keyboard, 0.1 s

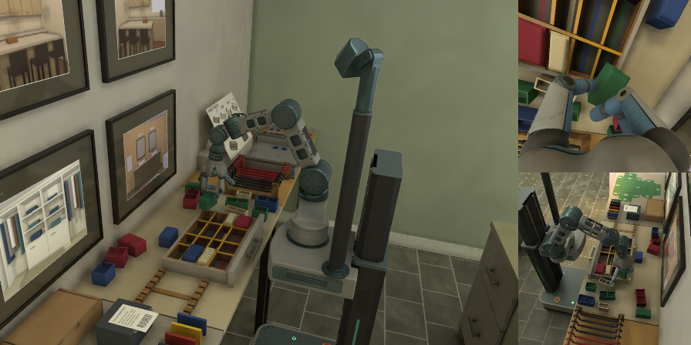R -146 834 1601, -11 99 -4, -76 -6 65, 39, tips 0 -28 158, -18 0 125, 0 30 158, -130 0 131. Base. Camera 1749, 3 41 91, 100 -7 0

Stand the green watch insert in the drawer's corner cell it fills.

> a2 f4 s4 q4 x15
